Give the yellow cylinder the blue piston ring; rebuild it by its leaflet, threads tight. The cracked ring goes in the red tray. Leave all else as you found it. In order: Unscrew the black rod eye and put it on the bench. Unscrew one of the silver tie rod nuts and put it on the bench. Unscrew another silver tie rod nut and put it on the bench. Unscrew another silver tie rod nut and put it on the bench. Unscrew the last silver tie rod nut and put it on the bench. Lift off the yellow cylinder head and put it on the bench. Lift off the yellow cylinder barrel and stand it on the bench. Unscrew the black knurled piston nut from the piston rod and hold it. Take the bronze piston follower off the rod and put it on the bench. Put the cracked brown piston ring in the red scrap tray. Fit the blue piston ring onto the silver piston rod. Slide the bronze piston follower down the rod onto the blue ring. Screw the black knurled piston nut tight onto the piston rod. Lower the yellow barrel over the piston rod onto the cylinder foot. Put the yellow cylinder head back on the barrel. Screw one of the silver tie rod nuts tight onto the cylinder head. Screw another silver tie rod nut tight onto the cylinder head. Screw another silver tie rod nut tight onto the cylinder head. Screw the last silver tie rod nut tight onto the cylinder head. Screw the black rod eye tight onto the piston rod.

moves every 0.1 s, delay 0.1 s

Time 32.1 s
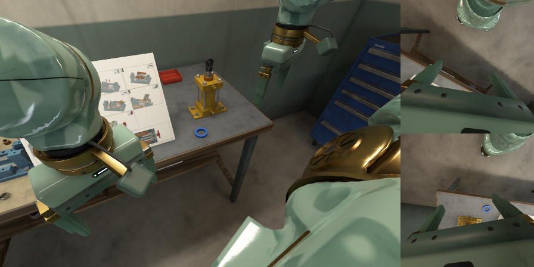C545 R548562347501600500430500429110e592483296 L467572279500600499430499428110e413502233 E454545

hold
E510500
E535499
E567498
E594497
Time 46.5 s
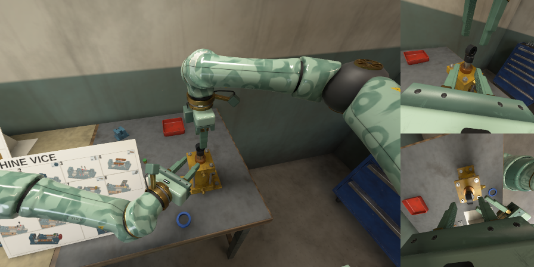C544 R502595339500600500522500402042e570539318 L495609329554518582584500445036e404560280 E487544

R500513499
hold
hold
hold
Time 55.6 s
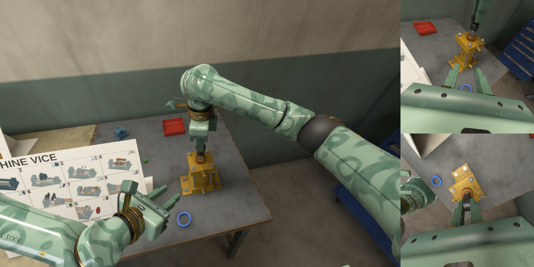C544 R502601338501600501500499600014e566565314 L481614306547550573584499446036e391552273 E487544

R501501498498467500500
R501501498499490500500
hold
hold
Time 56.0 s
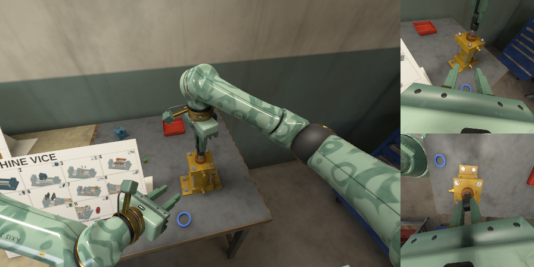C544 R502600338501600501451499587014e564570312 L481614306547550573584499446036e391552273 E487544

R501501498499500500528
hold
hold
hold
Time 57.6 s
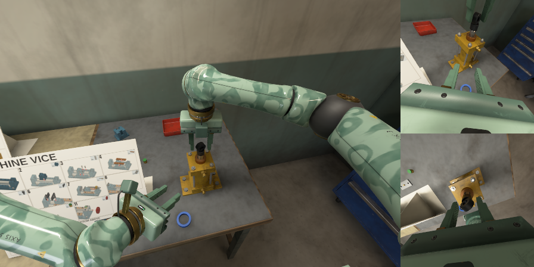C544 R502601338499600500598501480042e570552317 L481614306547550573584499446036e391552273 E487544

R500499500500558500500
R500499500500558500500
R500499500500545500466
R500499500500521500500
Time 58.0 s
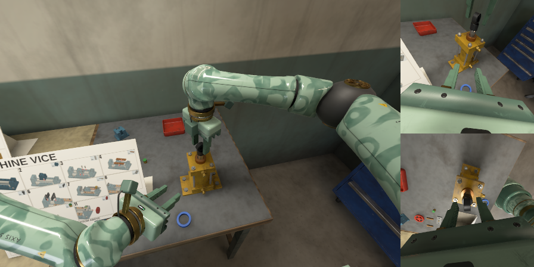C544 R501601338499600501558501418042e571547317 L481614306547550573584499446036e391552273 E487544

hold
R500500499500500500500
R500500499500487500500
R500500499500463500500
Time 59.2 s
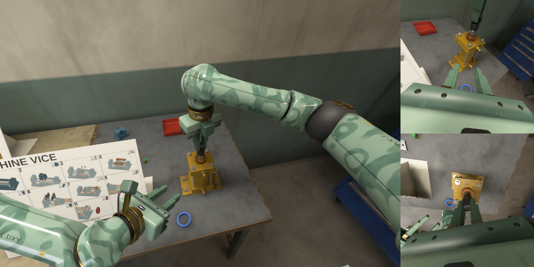C544 R502600338500600500571500570014e568559315 L481614306547550573584499446036e391552273 E487544

R501501498499442500500
R501501498498443500500
R501501498498442500500
R501501498498442500500e492518494
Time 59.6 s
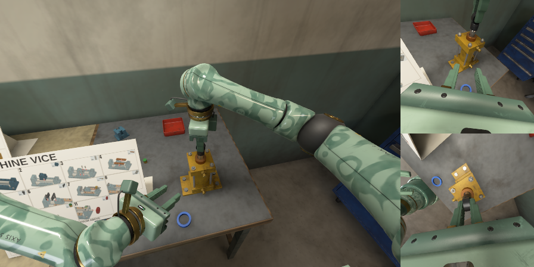C544 R502600338501600501501499600014e566564314 L481614306547550573584499446036e391552273 E487544

R501501498498454500500
R501501498498479500500
hold
hold
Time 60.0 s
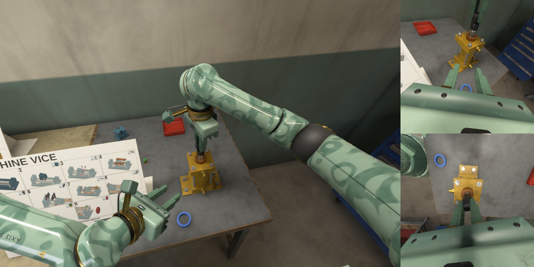C544 R502600338501600501451499587014e564570312 L481614306547550573584499446036e391552273 E487544

R501501498499500500528
hold
hold
hold
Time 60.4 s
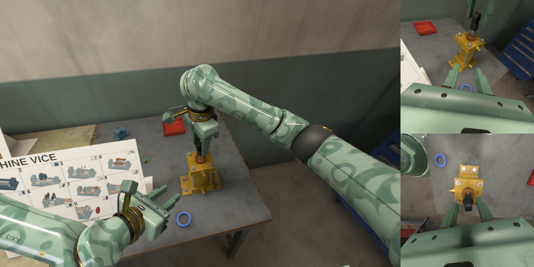C544 R502601338501600501450500587042e564570312 L481614306547550573584499446036e391552273 E487544

R500499500499505500500
R500499499499525500500
R500499499500547499500
R500499500501556499500
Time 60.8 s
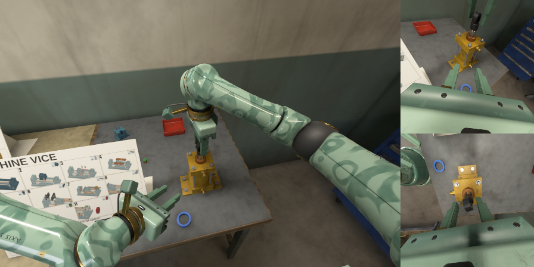C544 R502601338501600499476501597042e565568313 L481614306547550573584499446036e391552273 E487544

R500499500500558500500e507487504
R500499499500558500500
R501500500500558499500
R500499500501558500500
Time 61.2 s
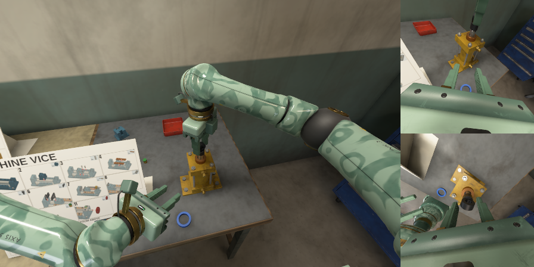C544 R502600338500600499570501572042e568559315 L481613306547550573584499446036e391552273 E487544

R500499500501557500500
R500499500500558500500
R500499500500558500500e502488502
R500499500500558500500
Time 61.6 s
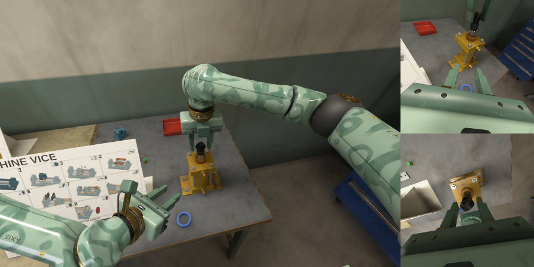C544 R502600338499600500600501503042e570554316 L481613306547550573584499446036e391552273 E487544

R500499500500558500500
R500499500500558500500
R500499500500553500466
R500499500500533500500
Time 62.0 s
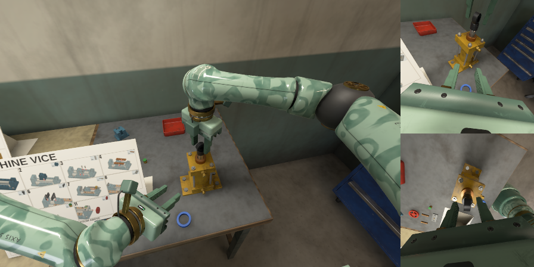C544 R502601338499600501565501424042e571548317 L481613306547550573584499446036e391552273 E487544

R500499499500510500500
hold
R500499500500496500500
R500499499500475500500
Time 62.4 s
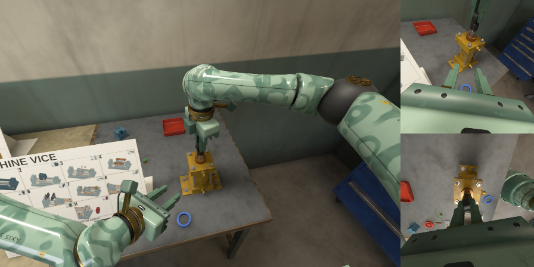C544 R502600338499600501550501413014e571545317 L481614306547550573584499446036e391552273 E487544

R500499499500453500500
R500499499500443500500
R500499499500442500500
R500500499499442501500
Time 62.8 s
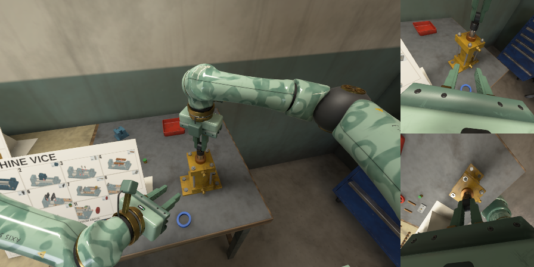C544 R502600338499600500594501467014e570549317 L481613306547550573584499446036e391552273 E487544

R501500498499443501500
R500500498499442501500e496518497
R500500498499441500500
R501500498499442501500
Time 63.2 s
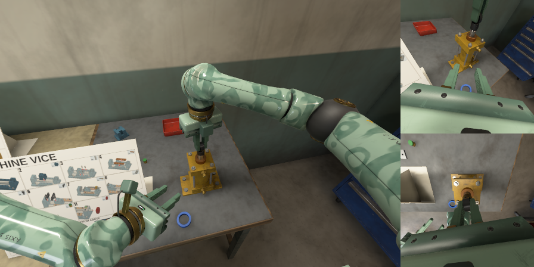C544 R502600338500600500585500553014e569556316 L481614306547550573584499446036e391552273 E487544

R501500498499443501500
R501500498499441500500
R501500498498441500500e492517495
R501500498498442500500
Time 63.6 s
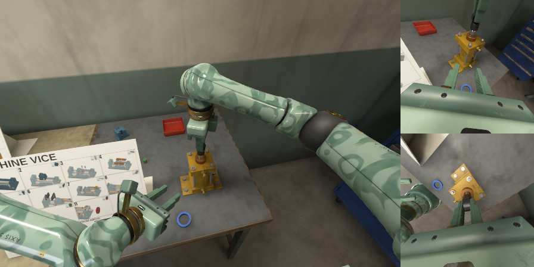C544 R502600338501600501501499600014e566565314 L481614306547550573584499446036e391552273 E487544

R501501498499446500500
R501501498499466500500
hold
hold
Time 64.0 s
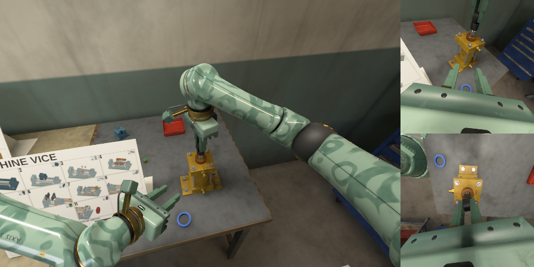C544 R502600338501600501451499587014e564569312 L481614306547550573584499446036e391552273 E487544

hold
R501501498498500500528
hold
hold
hold
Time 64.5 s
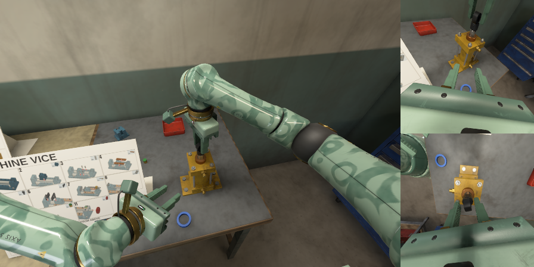C544 R502600338501600500450500587042e564569312 L481614306547550573584499446036e391552273 E487544

R500499499500514499500
R500499499500538499500
R500499500500553500500e506487504
R500499500500558500500
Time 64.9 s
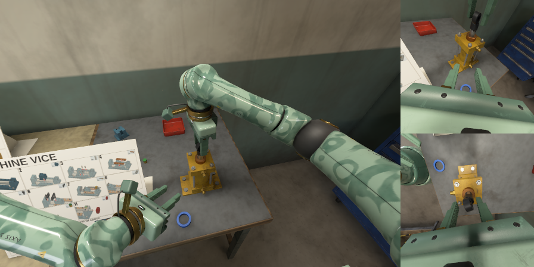C544 R502600338501600500476501597042e565566313 L481614306547550573584499446036e391552273 E487544

R500499500500558499500
R500499500501557499500
R500499500501558500500e505487503
R500499500500558500500
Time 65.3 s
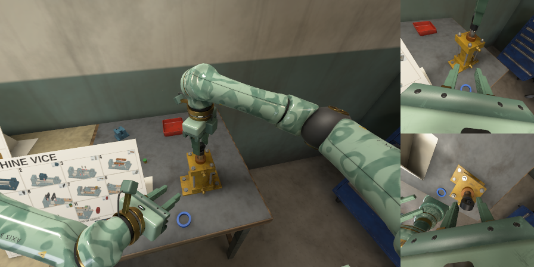C544 R502601338501600499560500580042e568559315 L481614306547550573584499446036e391552273 E487544

R500499500500559500500
R500499500500558500500
R500499499500558500500
R500499500500558500500
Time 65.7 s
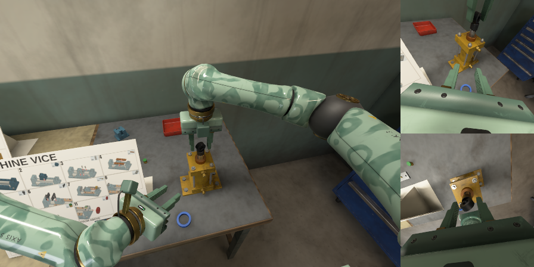C544 R502601338499600500600501491042e570551317 L481614306547550573584499446036e391552273 E487544

R500499500500558499500
R500499500500558499500
R500499500500545500466
R501499500500521500500
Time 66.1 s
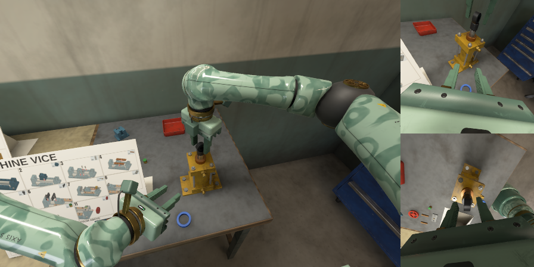C544 R501601338499600500564501423042e570546317 L481614306547550573584499446036e391552273 E487544

Re500503500
hold
R500500499500486500500
R500500499500462500500
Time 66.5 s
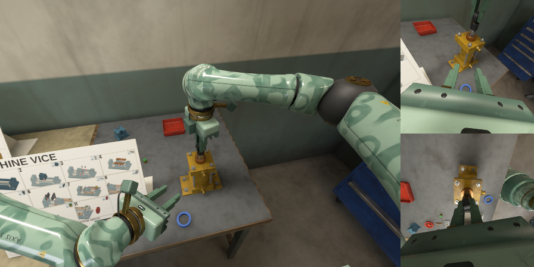C544 R502600338499600500549501413014e571545317 L481614306547550573584499446036e391552273 E487544

R500500499500446500500
R500500499500443501500
R500500499499442501500
R500500499499442500500
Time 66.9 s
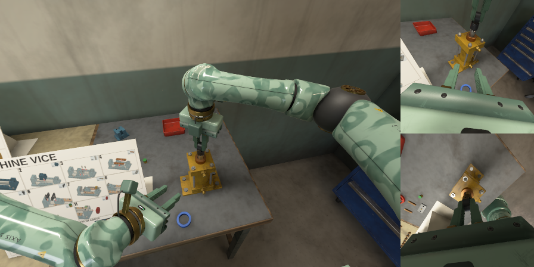C544 R502600338499600500594501466014e570550317 L481614306547550573584499446036e391552273 E487544

R500500498499442501500
R500500498499441501500
R501500498499441501500
R501500498499441501500e495518496
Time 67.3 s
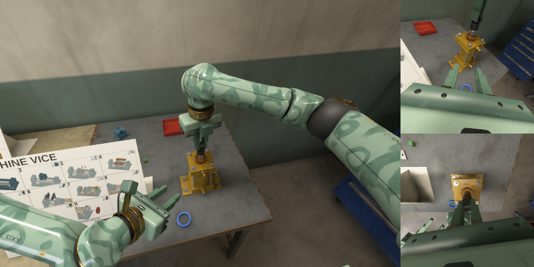C544 R502600338500600500579500562014e568558315 L481614306547550573584499446036e391552273 E487544

R501500498499442500500
R501500498498443500500
R501501498498442500500
R501501498498441500500e492518494
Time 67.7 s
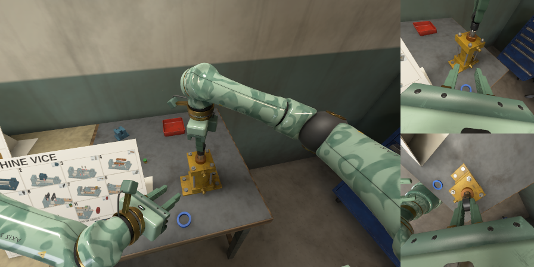C544 R502600338501600500512499599014e567563314 L481614306547550573584499446036e391552273 E487544

R501501498499455500500
R501501498499480500500
hold
hold
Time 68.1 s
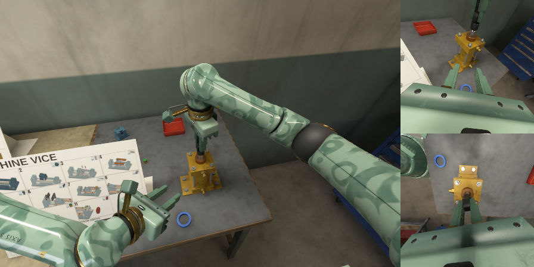C544 R502600338501600501451499587014e564569312 L481614306547550573584499446036e391552273 E487544

R501501498498500500528
hold
hold
hold
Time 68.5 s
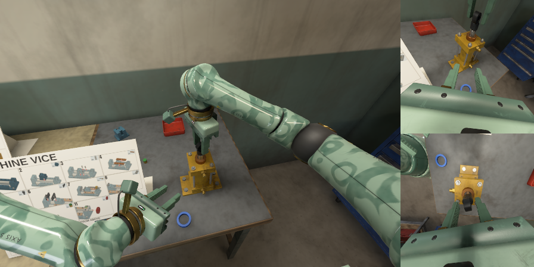C544 R502600338501600500450500587042e564569312 L481614306547550573584499446036e391552273 E487544

R500499499500505499500
R500499499500525499500
R500499500500547500500
R500499500501556500500
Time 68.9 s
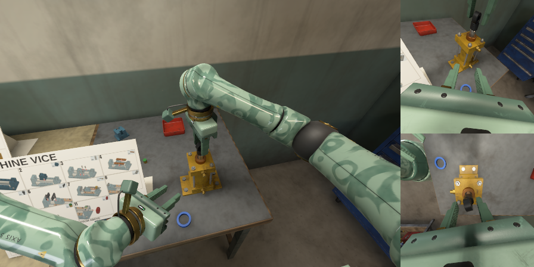C544 R502600338501600499466501594042e565567313 L481614306547550573584499446036e391552273 E487544

R500499500501558499500e506486504
R500499500500558499500
R500499500500558500500
R500499500501559500500
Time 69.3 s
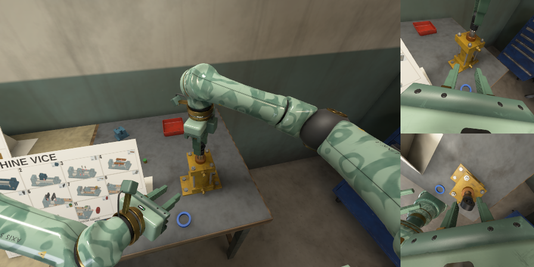C544 R502600338501600499551500586042e567560315 L481614306547550573584499446036e391552273 E487544

R500499500500558500500
R500499500500558500500
R500499500500557500500e503488502
R500499500500558500500
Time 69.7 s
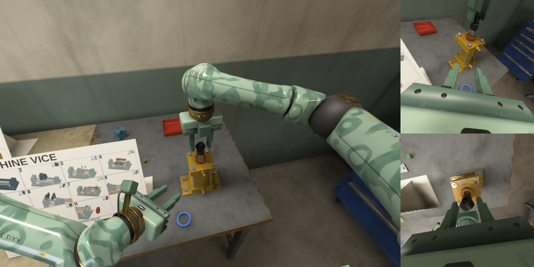C544 R502600338499600500600501502042e570552317 L481614306547550573584499446036e391552273 E487544

R500499500500558500500
R500499500500558499500
R500499499500553499466
R500499500500532500500
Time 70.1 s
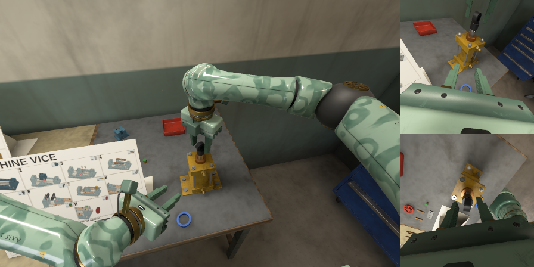C544 R501600338499600500572501431042e570547317 L481614306547550573584499446036e391552273 E487544

R501499500500511500500
hold
R500500500500496500500
R500500499500475500500
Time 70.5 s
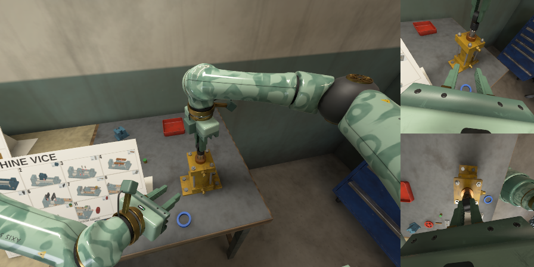C544 R502600338499600500549501413014e571544317 L481614306547550573584499446036e391552273 E487544

R500500499500453500500
R500500499500444501500
R501500499500442501500
R500500499499442501500
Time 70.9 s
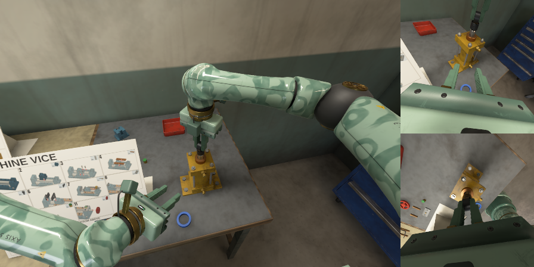C544 R502600338499600500590501456014e570549317 L481614306547550573584499446036e391552273 E487544

R500500499499442501500e497519497
R500500498499442501500
R500500498499442501500
R500500498499442501500
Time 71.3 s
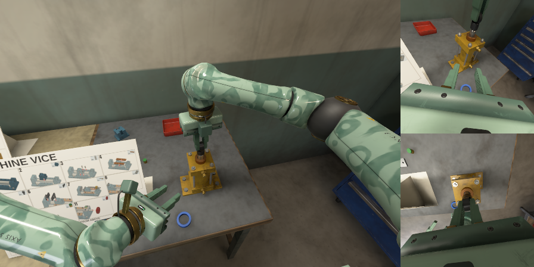C544 R502600338500600500590500543014e569556316 L481614306547550573584499446036e391552273 E487544

R500500498499442501500
R500500498499442500500
R500501498498441500500e492518495
R501501498498442500500
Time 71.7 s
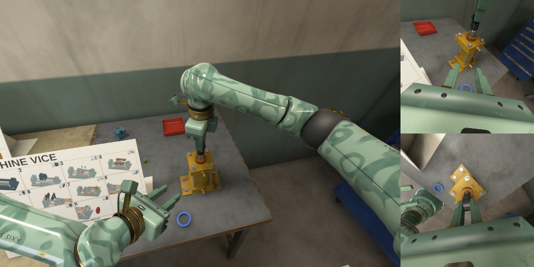C544 R502600338501600501523499597014e567562315 L481614306547550573584499446036e391552273 E487544

R501501498498446500500
R501501498498466500500
hold
hold
